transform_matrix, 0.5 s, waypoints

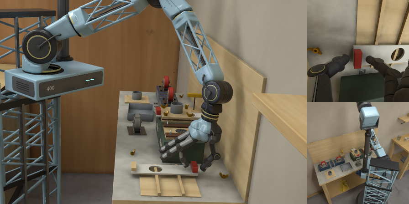R 702 170 46, -14 -12 -98, -74 -65 18, 42, tips 0 -34 176, 30 125 157, 0 31 178, -30 125 157. Camera 1332 -962 672, -57 77 -30, 79 61 6
matrix: 0.657 -0.741 -0.141 0.702 -0.754 -0.646 -0.118 0.170 -0.004 0.183 -0.983 0.046; gripper: 0.042; thumb: 0.000 -0.034 0.176; index: 0.030 0.125 0.157; middle: 0.000 0.031 0.178; ring: -0.030 0.125 0.157

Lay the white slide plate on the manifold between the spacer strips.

matrix: 0.658 -0.741 -0.137 0.703 -0.753 -0.647 -0.117 0.170 -0.002 0.181 -0.984 0.041; gripper: 0.036; thumb: 0.000 -0.030 0.176; middle: 0.000 0.026 0.178; ring: -0.030 0.126 0.157
